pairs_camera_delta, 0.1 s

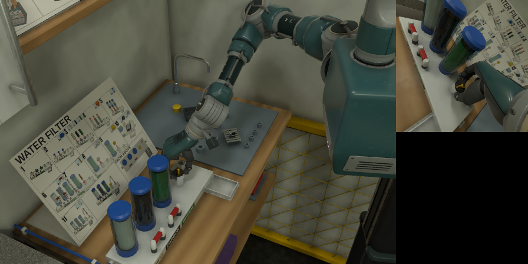R -60 118 1238, 2 77 63, -98 13 -13, 29, tips 14 23 125, 24 66 126, 7 66 126, -10 40 66, -21 39 59. Base. Camera 962, -2 -77 -64

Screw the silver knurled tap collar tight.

position x=+1 y=+0 z=+0 rotation rx=+0.0 ry=+2.7 rz=+2.2 grip=-16 thumb thumb_x=+1 thumb_y=+12 thumb_z=-3 index index_x=-1 index_y=-7 index_z=-2 middle middle_x=+0 middle_y=-3 middle_z=-2 ring ring_x=+0 ring_y=+0 ring_z=-2 little little_x=+0 little_y=+0 little_z=-2 | base forward=+0 left=+0 turn_left=+0.0
